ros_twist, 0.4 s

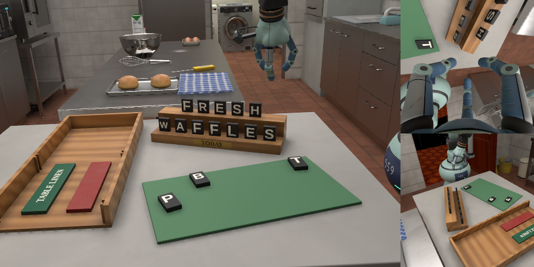R 370 -176 247, -13 -33 -94, -37 -86 35, 48, tips 0 -32 146, 28 16 146, -27 16 147. Base. Camera 596 841 481, -2 -93 -37, -100 4 -4

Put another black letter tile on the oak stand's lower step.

finished: true
